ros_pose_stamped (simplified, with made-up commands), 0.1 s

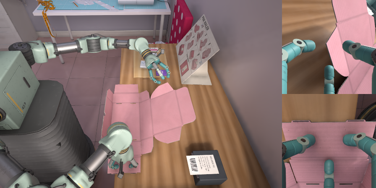R 532 -250 807, 1 0 -100, -85 53 0, 51, tips 0 -33 146, 29 17 146, -29 17 146. L 752 162 914, 49 -76 -42, -23 -58 78, 50, tips 0 33 147, 29 -17 146, -28 -16 147. Base. Camera 581 -545 1586, 5 66 -75, 100 -6 1
right_pose: {position: {x: 0.5318, y: -0.2496, z: 0.8069}, orientation: {x: -0.484, y: 0.875, z: -0.001, w: 0.003}}
right_gripper: {position: 0.0508}
right_thumb: {thumb_x: 0.0000, thumb_y: -0.0333, thumb_z: 0.1463}
right_index: {index_x: 0.0294, index_y: 0.0166, index_z: 0.1457}
right_middle: {middle_x: -0.0287, middle_y: 0.0168, middle_z: 0.1461}
left_pose: {position: {x: 0.7518, y: 0.1625, z: 0.9143}, orientation: {x: 0.842, y: 0.017, z: 0.283, w: 0.458}}
left_gripper: {position: 0.0501}
left_thumb: {thumb_x: 0.0000, thumb_y: 0.0330, thumb_z: 0.1465}
left_index: {index_x: 0.0290, index_y: -0.0166, index_z: 0.1463}
left_middle: {middle_x: -0.0285, middle_y: -0.0161, middle_z: 0.1465}
base: {forward: 0.0000, left: 0.0000, turn_left: 0.000}

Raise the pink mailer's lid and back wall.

right_pose: {position: {x: 0.5308, y: -0.2491, z: 0.7892}, orientation: {x: -0.487, y: 0.873, z: 0.002, w: -0.001}}
right_gripper: {position: 0.0493}
right_thumb: {thumb_x: 0.0000, thumb_y: -0.0322, thumb_z: 0.1473}
right_index: {index_x: 0.0274, index_y: 0.0166, index_z: 0.1486}
right_middle: {middle_x: -0.0285, middle_y: 0.0163, middle_z: 0.1471}
left_pose: {position: {x: 0.7675, y: 0.1464, z: 0.8885}, orientation: {x: 0.838, y: 0.093, z: 0.257, w: 0.472}}
left_gripper: {position: 0.0504}
left_thumb: {thumb_x: 0.0000, thumb_y: 0.0331, thumb_z: 0.1462}
left_index: {index_x: 0.0286, index_y: -0.0165, index_z: 0.1465}
left_middle: {middle_x: -0.0283, middle_y: -0.0161, middle_z: 0.1465}
